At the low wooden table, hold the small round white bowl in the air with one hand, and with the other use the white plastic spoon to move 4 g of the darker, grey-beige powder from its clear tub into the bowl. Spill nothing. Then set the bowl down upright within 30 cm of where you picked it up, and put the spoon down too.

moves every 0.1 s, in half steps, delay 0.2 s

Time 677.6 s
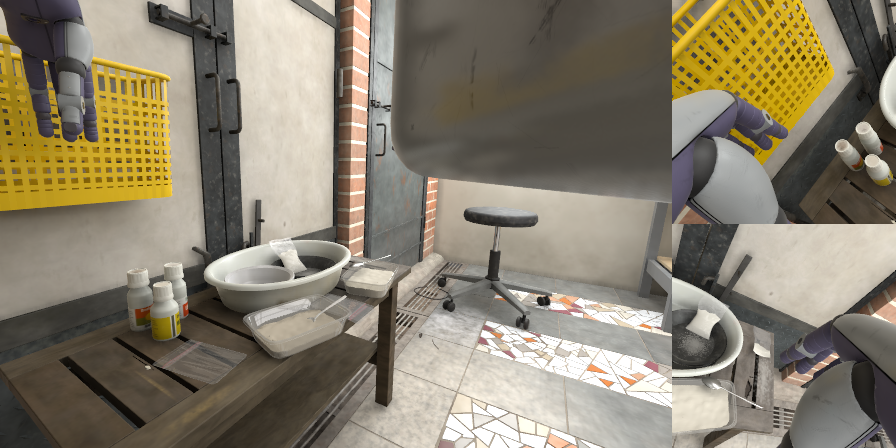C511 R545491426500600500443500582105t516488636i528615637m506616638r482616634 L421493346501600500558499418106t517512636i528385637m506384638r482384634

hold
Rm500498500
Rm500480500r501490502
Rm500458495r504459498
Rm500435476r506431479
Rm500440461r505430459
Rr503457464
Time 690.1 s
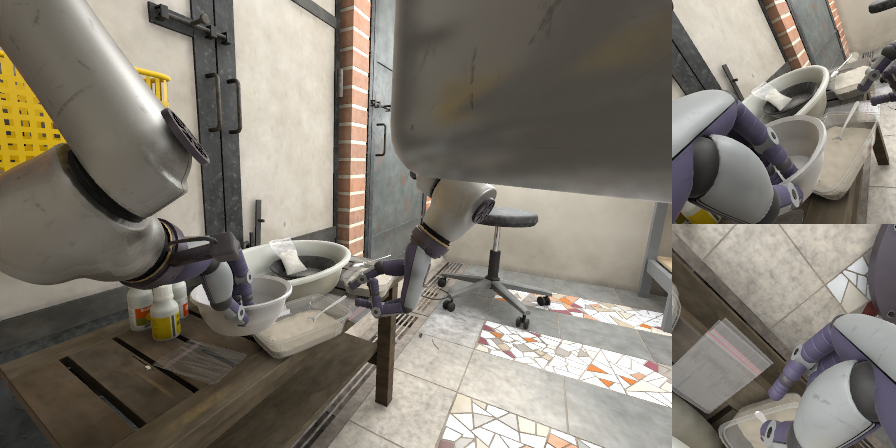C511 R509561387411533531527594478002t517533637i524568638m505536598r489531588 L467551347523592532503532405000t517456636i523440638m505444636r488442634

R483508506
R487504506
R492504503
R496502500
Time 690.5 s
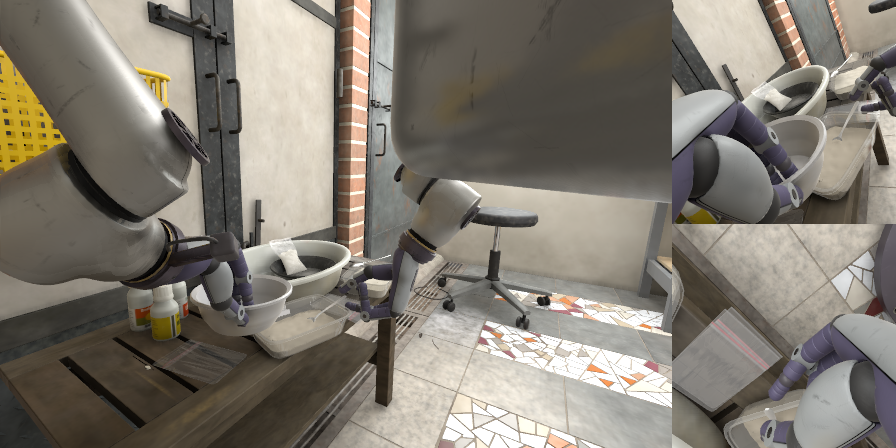C511 R505563389411533531527594478002t517533637i524568638m505536598r489531588 L467551347523592532503532405000t517456636i523440638m506443636r488442634

hold
hold
Rt500504500i500499501
Rt500506500i500496501
Ri500496500
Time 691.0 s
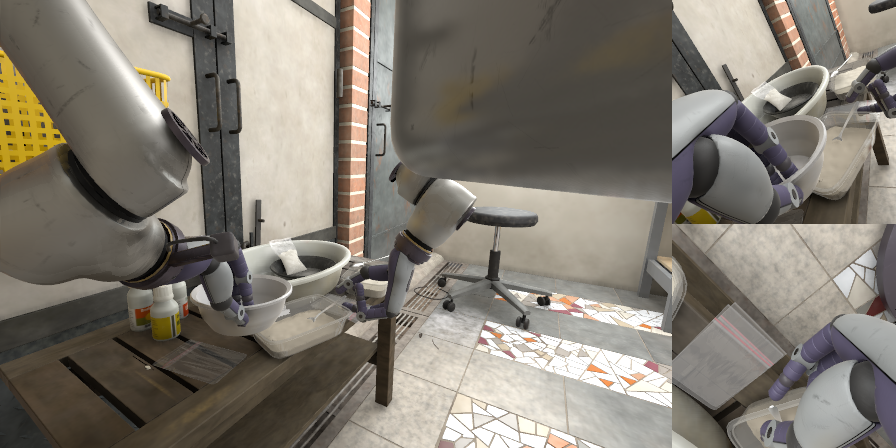C511 R504564389411533531527594478002t517533637i524568638m506536598r489531588 L467551347523592532503532405000t517456636i523440638m506443636r488442634

Rt500505500i500494500
Rt499505500i499493500
Rt499506500
Rt499507499i499494499
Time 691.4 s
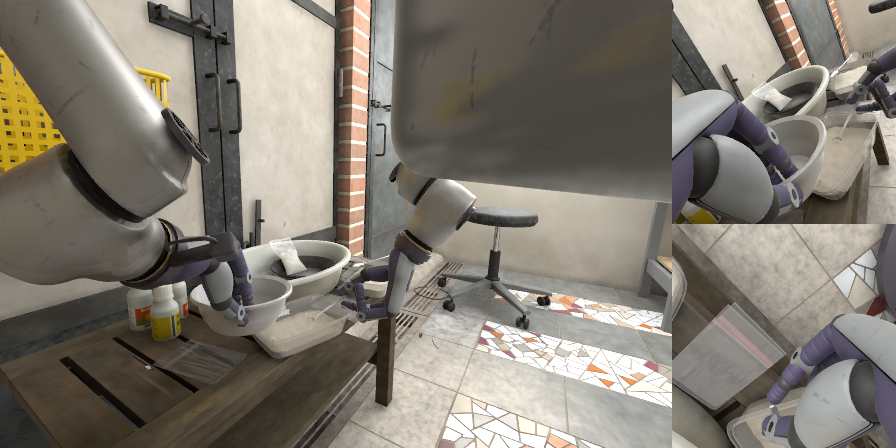C511 R504564389411533531527594478000t517538637i524564638m505537599r489531588 L467551347523592532503532405000t517456636i523440638m506443636r488442634

Rt499508499
Rt499506498i499495499m500499499r500499499
Rt500512496i499489496m500498496r500499496
Rt501518493i499482492m500498495r500498495
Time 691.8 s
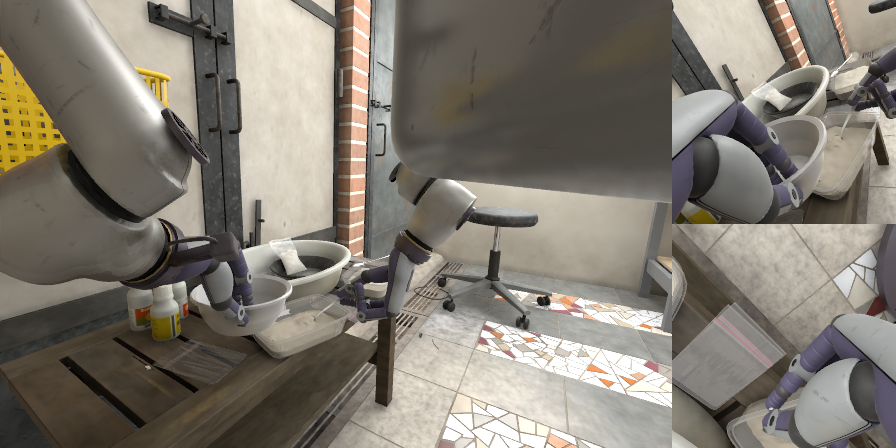C511 R504564389411533531527594478000t518541638i523557638m506537599r489531588 L467551347523592532503532405000t517456636i523440638m505443636r488442634

Rt501521491i498480490m500498495r500499495 Lt498477490i498519491m500506496
Rt501521492m500498495r500499495
Rt502521492m500498495r500499495
Rm500498495r500499495
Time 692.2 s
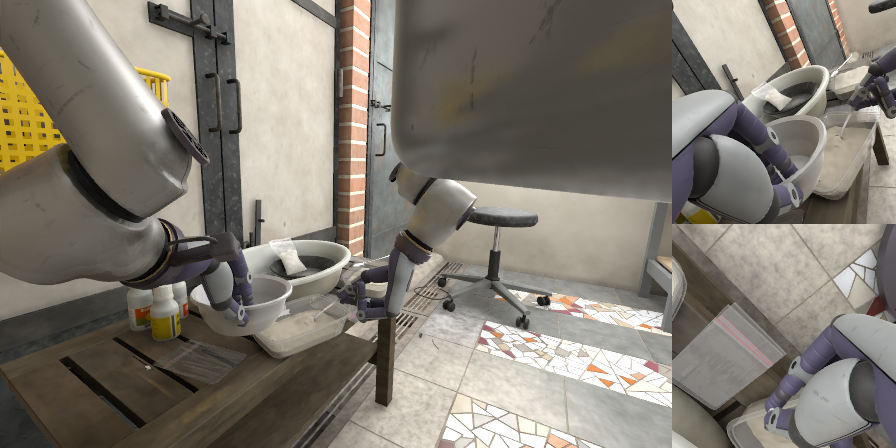C511 R504564389411533531527594478000t517543637i523554638m505537597r489529583 L467551347523592532503532405000t517457636i523441638m506444636r488442634

Ri499482492m500498495r500499495
Rm500498495r500499495
Rm500498495r500499495
Ri499482491m500498495r500500495
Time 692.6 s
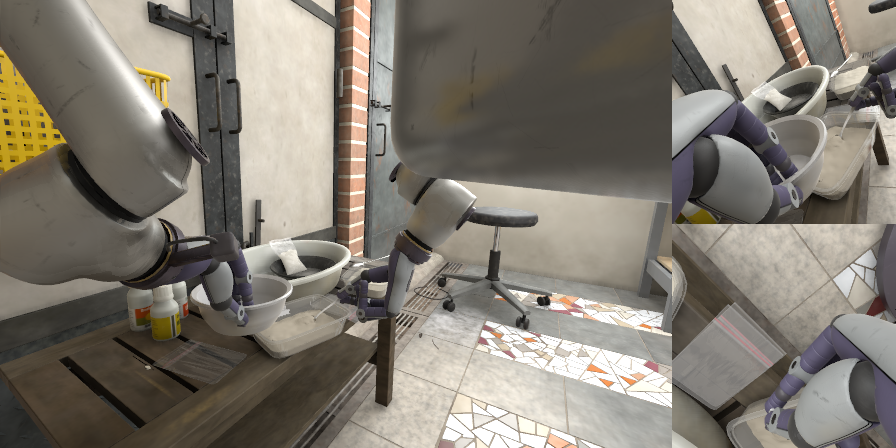C511 R504564389411533531527594478000t517543637i523554638m506537595r489528577 L467551347523592532503532405000t517457636i523441638m505444636r488442634

R497498499501500497500
R496496498
R496490498502500499500t503521492m500498495
R497488499503500498500
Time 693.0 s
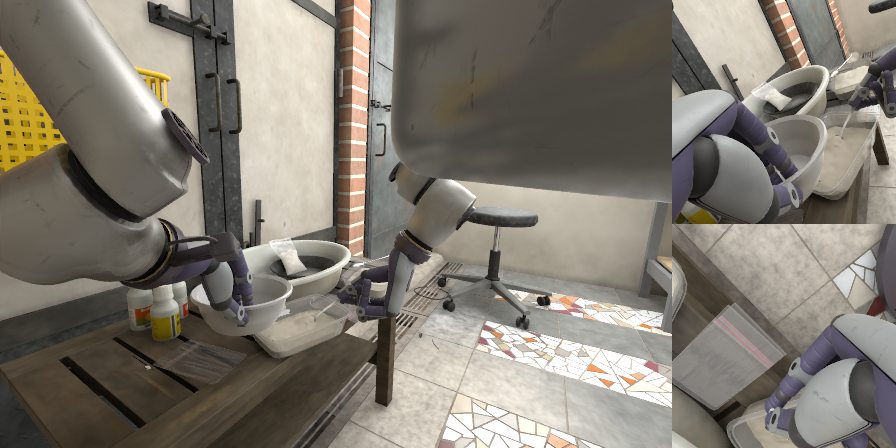C511 R504564389411534531528594478000t516543637i523554638m505537593r489528571 L467551347523592532503532405000t517457636i523441638m506444636r488442634

R497482499504498500500
R500476500504496502500m500498495
R502470503505494504500
R502464503506492506500
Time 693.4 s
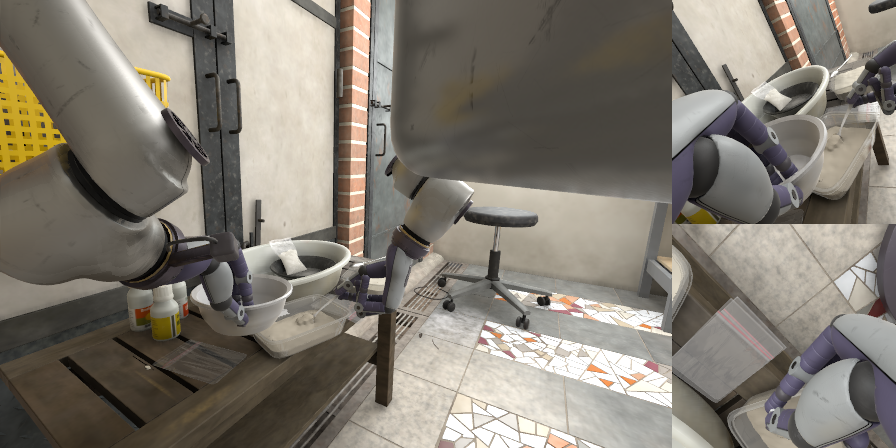C511 R503561389411534532529594481000t516543637i523554637m506537591r489528571 L467551347523592532503532405000t517457636i523441638m506444636r488442634

R500452504506490506500t504521492m500499495
R499446503506488506500
R499440503505488504500
R499436503505488504500m500499495
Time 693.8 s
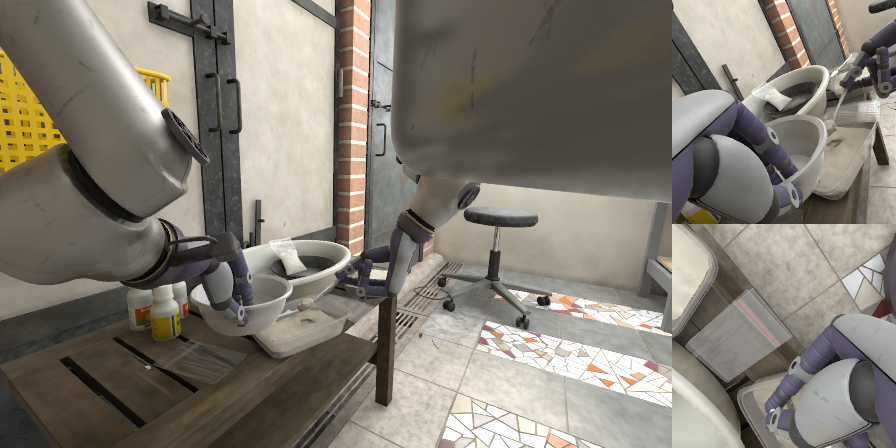C511 R503553389409530528527595486000t516543637i523554637m505536589r489528571 L467551347523592532503532405000t517457636i523441638m505444636r488442634

R495438496502488503500
R491448486502490503500
R481466470
R473482453t505520492i499481491m500498496
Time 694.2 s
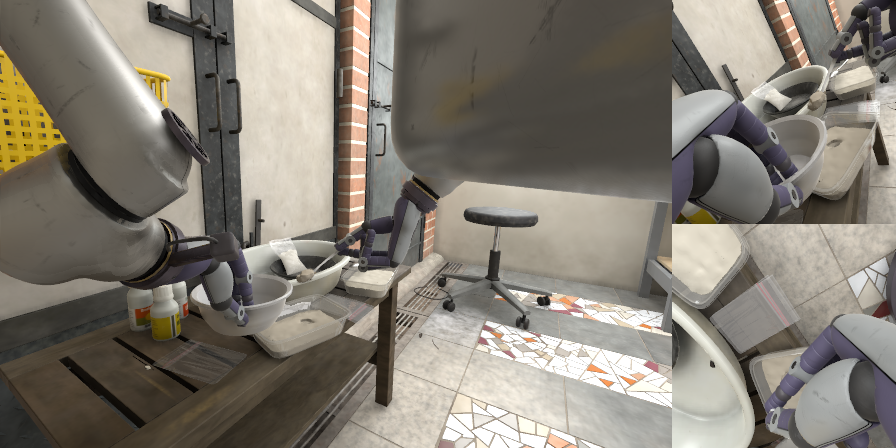C511 R503539389406526521525597492000t516544637i523554638m505536586r489528571 L467551347523592532503532405000t517457636i523441638m506444636r488442634

R470494445502498499500
R470500448
R468508456502498499500
R466512469501500497500m500499496
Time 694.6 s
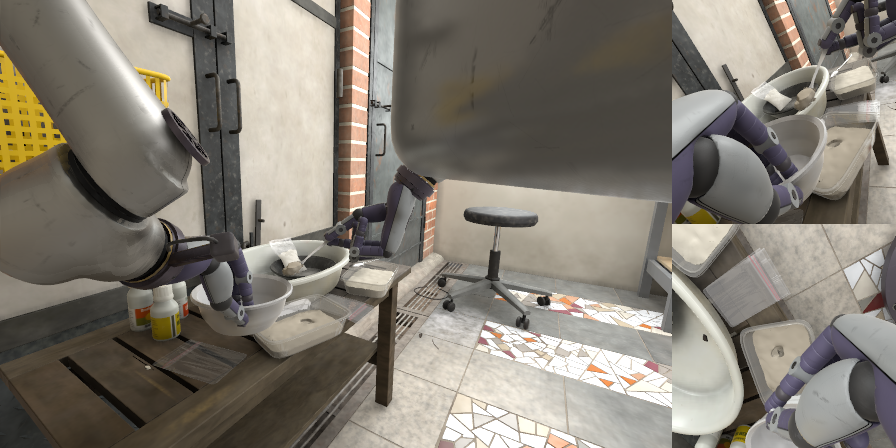C511 R497534380405526519525597494000t516544637i523554638m506535584r489528571 L467551347523592532503532405000t517457636i523441638m506444636r488442634

R471512480501500497500
R482510490502500499500
R491506496
Rm500498497
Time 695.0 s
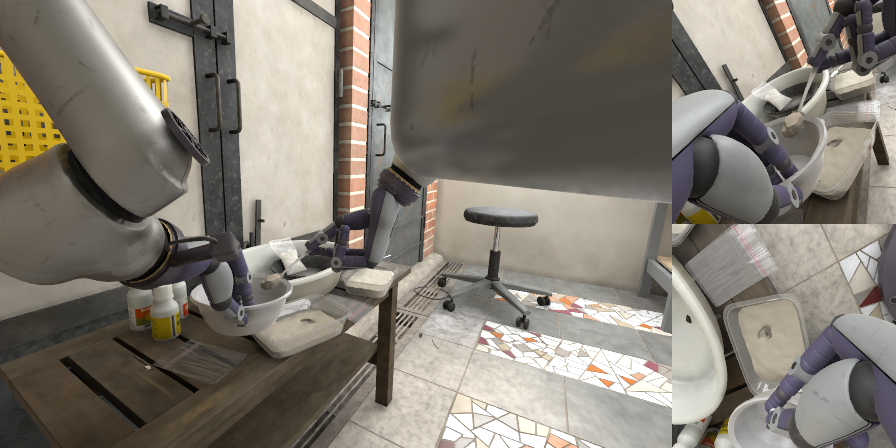C511 R490536373406527519527596495000t516544636i523554638m505534583r489528571 L467551346523592532503532405000t517457636i523441638m506444636r488442634

hold
hold
hold
hold
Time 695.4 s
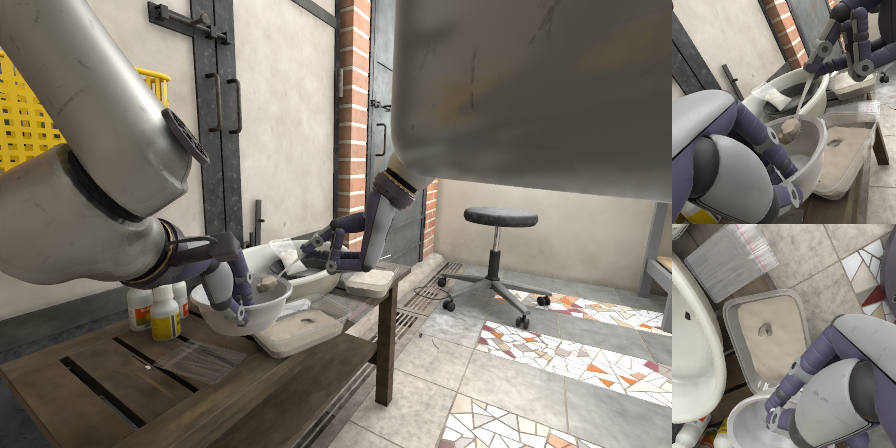C511 R489537373406527519527596495000t516544637i523554638m506533582r489528571 L467551347523592532503532405000t517457636i523441638m505444636r488442634

R493500500506496499500
R484502501512494500500
R476504496513492501500
R476502496514490500500t506519493m500499497
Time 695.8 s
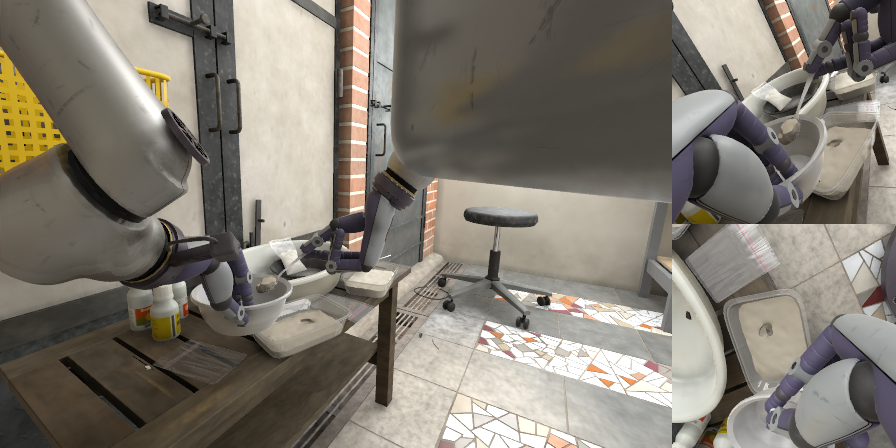C511 R488537373406527519527596497000t516544637i523554638m506533582r489528571 L467551347523592532503532405000t517457636i523441638m506444636r488442634

R479502504517492501500
R483506511519492500500
R486508511524488501500
R485506507529482505500
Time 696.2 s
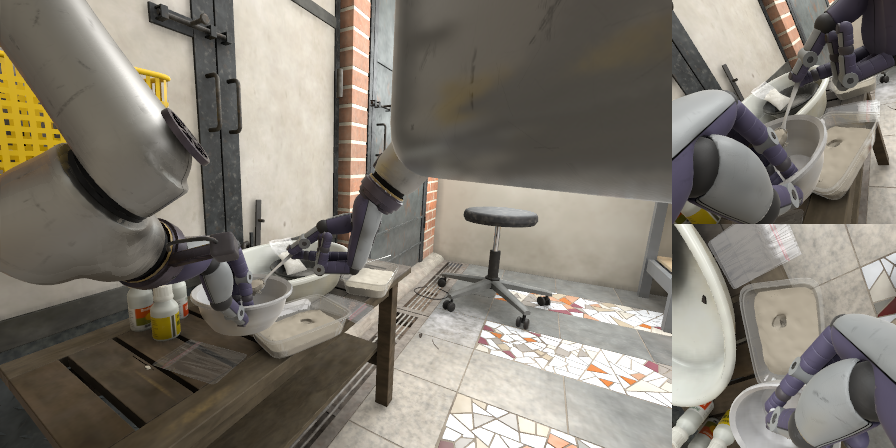C511 R483537372405526515527596509000t516544637i523554638m506533582r489528571 L467551346523592532503532405000t517457636i523441638m506444636r488442634

R492506503531478509500
R497506502532476510500
R500506500531476511500
R499504503531476511500
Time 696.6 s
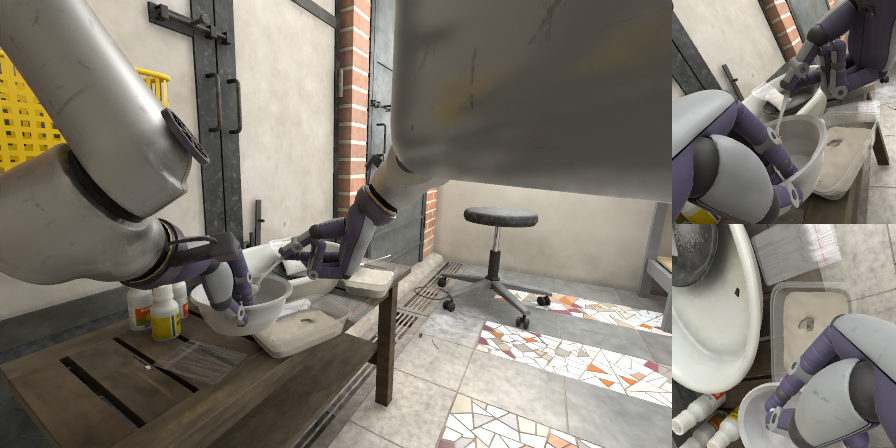C511 R480538374402521508522592532000t516544637i523554638m506533581r489528571 L467551347523592532503532405000t517457636i523441638m505444636r488442634

R499506503530476510500
R498506501530476510500
R498506501530476510500
R499504503527478509500
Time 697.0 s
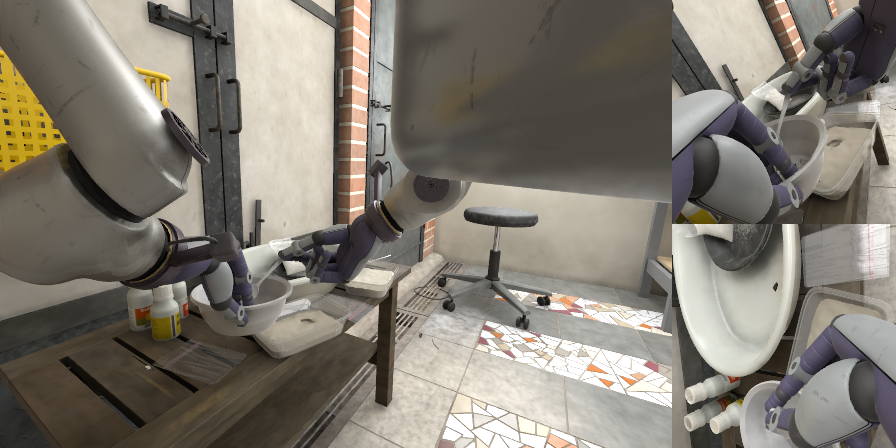C511 R480539374401513493507583556000t516544637i523554638m505533581r489528571 L467551347523592532503532405000t517457636i523441638m505444636r488442634

R501500502519484507500
R503494501
R507480500493504497500
R513464501483512492500
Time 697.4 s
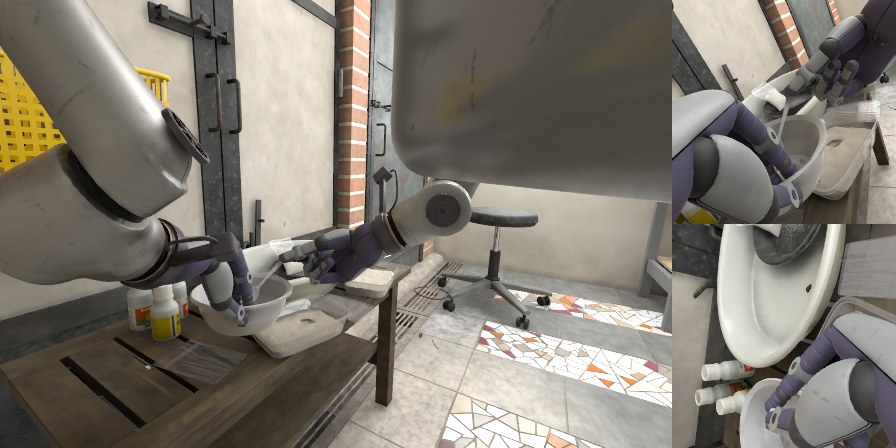C511 R480540373402509480492570571000t516544637i523554638m505533581r489528571 L467551347523592532503532405000t517457636i523441638m505444636r488442634

R520456502474518488500t507520493i499480490
R525454503471522488500
R539468513469522489500
R554484525469522491500 L501498502
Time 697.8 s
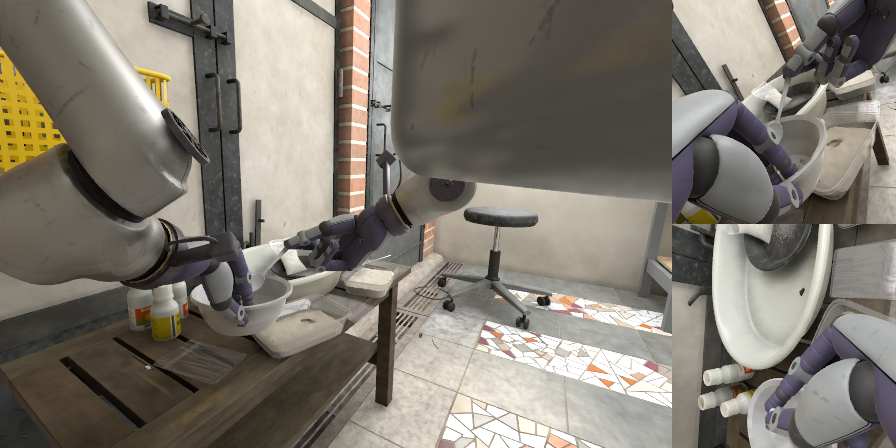C511 R483533374402512486501578563000t516544637i523554638m505533581r489528571 L467551347523592532503532405000t517457636i523441638m506444636r488442634

R563496536470522493500 L502494511502494499500
R566504537471522495500 L504490521502488499500
R561514537469524496500 L508484540501478502500
R554526533469524496500 L511476555502470503500
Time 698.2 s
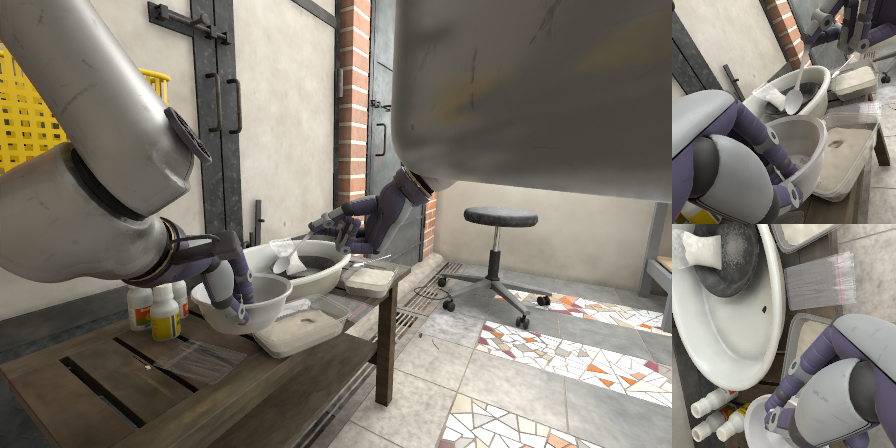C511 R494529379401517500516590541000t517543637i523554638m506533581r489528571 L467551347523592533505533406000t517457636i523441638m506444636r488442634

R544544532471526495500 L512472561502466503500
R533556526472528496500 L512474561501466502500
R523550518477524498500 L510480553501470502500
R517538513482518497500 L507486541501476502500
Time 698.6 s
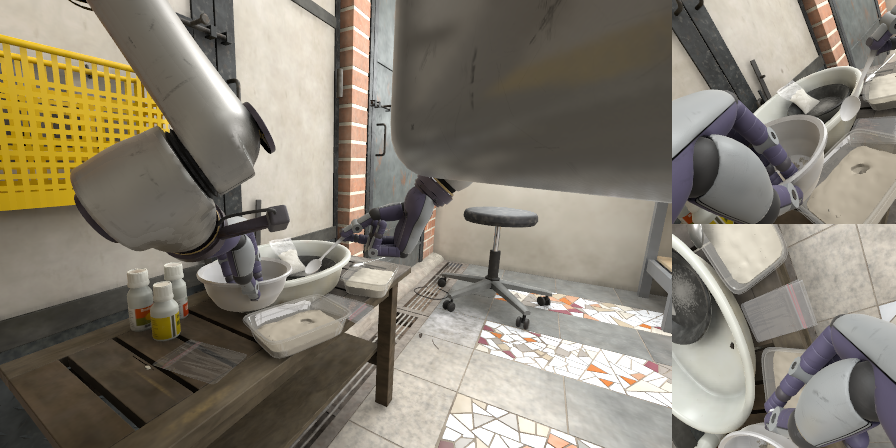C511 R506535387403521513523596516000t517543637i523554638m505533581r489528571 L469546358514591538523534409000t517457636i523441638m506444636r488442634

R513532513486516497500 L505488535501480502500
R513530513486516497500 L506490536502480503500
R513528513487514499500 L508496550501474502500
R510526512489512497500 L507502564500468500500
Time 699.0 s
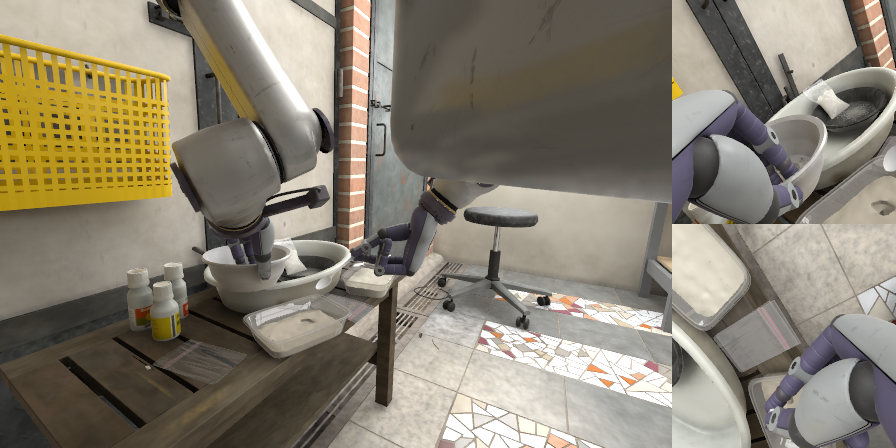C511 R511545391406525524525597499000t517543637i523554638m505533581r489528571 L470543368506591540540535415000t517457636i523441638m505444636r488442634

R506518506492508498500 L508504573501464502500
R501504502497504499500 L506506574501462502500
L506506574498460501500
L508506573498460501500t498478491m500505498
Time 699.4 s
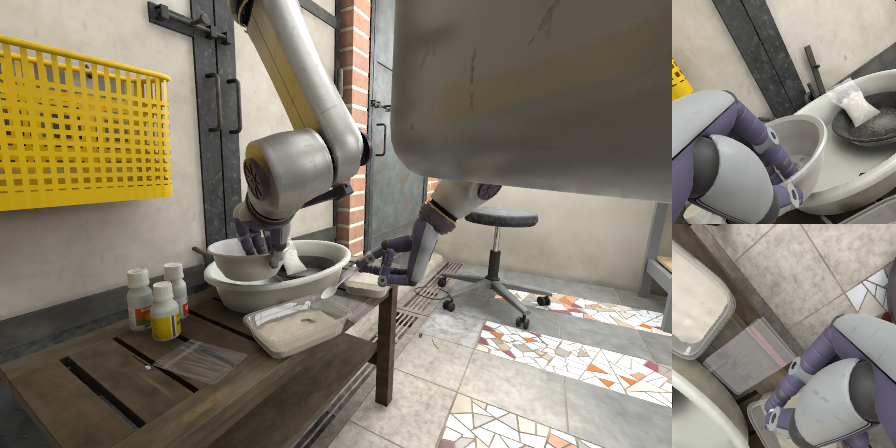C511 R513550394409528530526596488000t517543637i523554638m505533581r489528571 L471543381496591541558536427000t517457636i523441638m506444636r488442634

L509506575500462500500
L505508572500464500500
L504514563500468500500
L506522551500472500500
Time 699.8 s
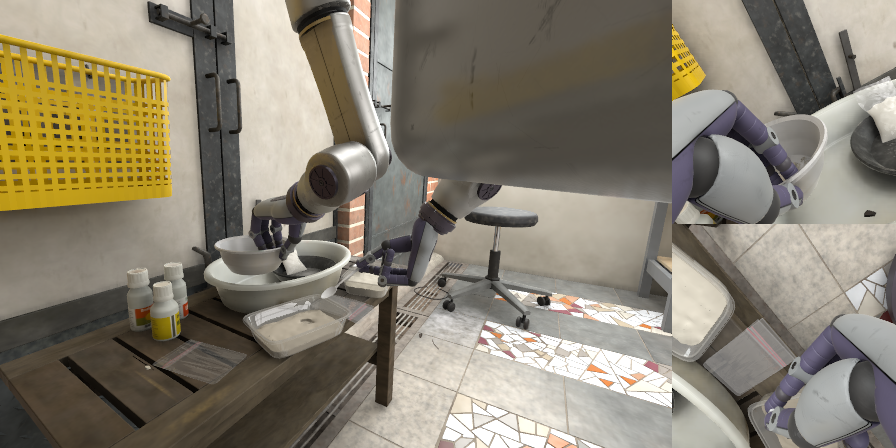C511 R513550394409528530526596488000t517543637i523554638m505533581r489528571 L472544397484591538577536447000t517457636i523441638m506443636r488442634

L503536531500484500500
L501546513500494500500
L498552504
L498552501499500498500
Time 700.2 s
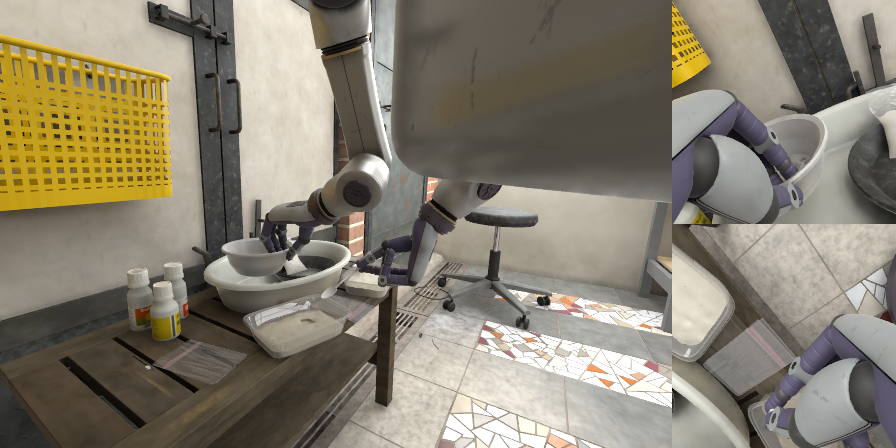C511 R513550394409528530526596488000t517543637i523554638m505533581r489528571 L473550408477591534586535463000t517457636i523441638m506444636r488442634

L499546498499500494500
L497534499499500491500
L498524501497500488500
L498516501496500486500
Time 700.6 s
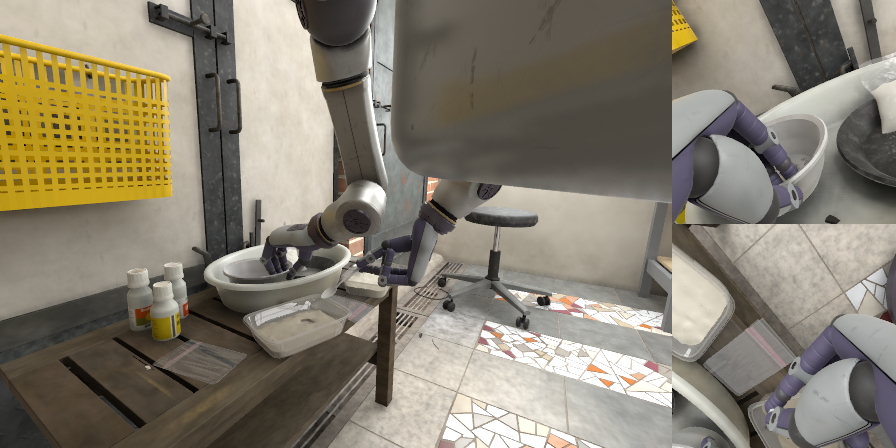C511 R513550394409528530526596488000t517543637i523554638m505533581r489528571 L472561409479592533587533464000t517457636i523441638m506444636r488442634

L498510501498500489500
L498508501497500492500
hold
hold
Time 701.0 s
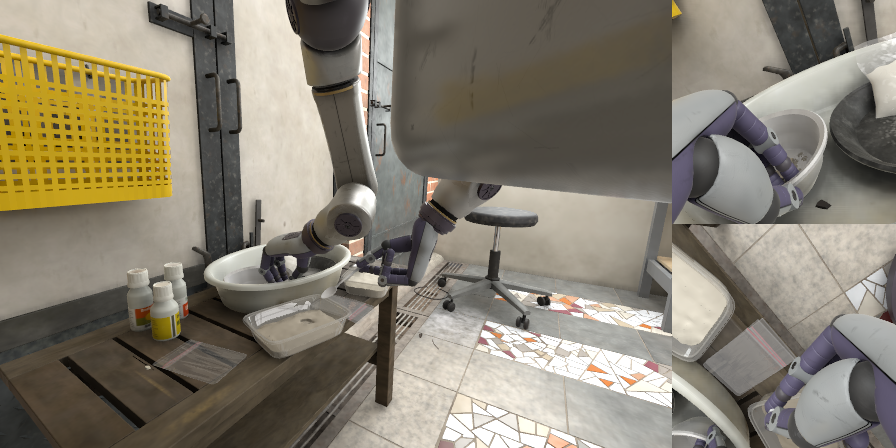C511 R513550394409528530526596488000t517543637i523554638m506533581r489528571 L472565409487594531590525463000t517457637i523441638m506444636r488442634

hold
Rt508521492
hold
Lt499482493i499514494r500503498
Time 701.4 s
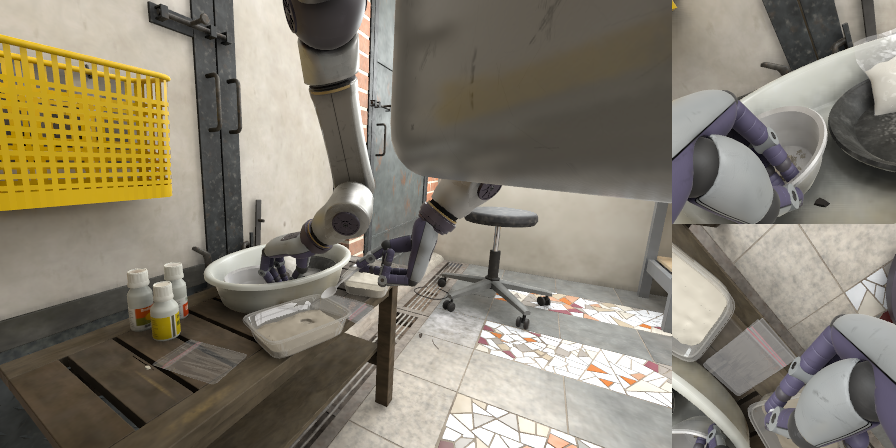C511 R513550394409528530526596488000t517543637i523554638m505533581r489528571 L472566409488595530590523463000t517457637i523442638m506444636r488442634

Lt499494498i500505498m500501499r500501500
Lt500501500i500499500m500499500r500499500
Lt500501500m500498500r500499500
Lt500501500i500498500m500498500r500498500
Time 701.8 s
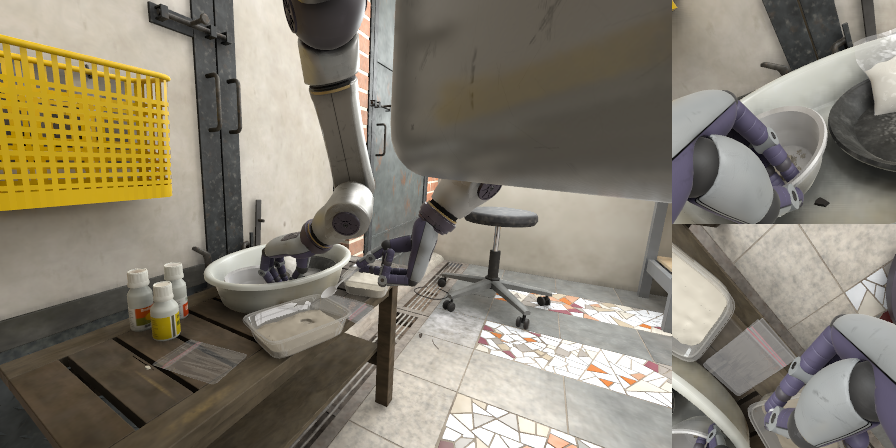C511 R513550394409528530526596488000t517543637i523554638m506533581r489528571 L472566409488595530590523463000t517458637i523441638m505444636r488441634

Lt500502500i500498500m500497500r500497500
Lt500505500i501494500m500493501r499493500
Lt500509500i501489500m500489501r499491499
Lt500507500i501492500r499491500
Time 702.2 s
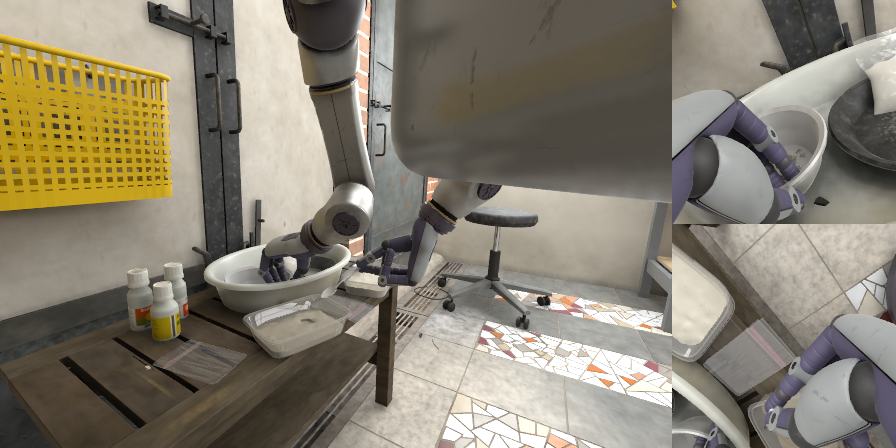C511 R513550394409528530526596488000t517543637i523554638m505533581r489528571 L472566409489595530590523463004t517460637i523439638m505441636r487439634

Lt500504500
Lm500498500
Lm500499500
hold
